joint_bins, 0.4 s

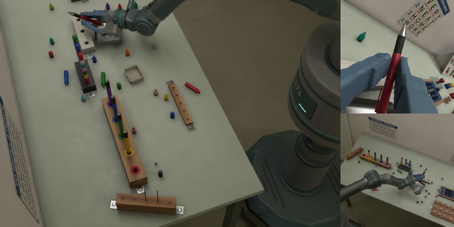R joints 34 76 69 0 -41 150, 774 -497 91, 81 -54 -24, -38 -79 49, 12. Torso joints 235. Base. Camera 755 701 1217, -13 -54 -83, -97 24 -1

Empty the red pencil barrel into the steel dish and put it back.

130 130 127 126 124 150 0 128 128 128 128
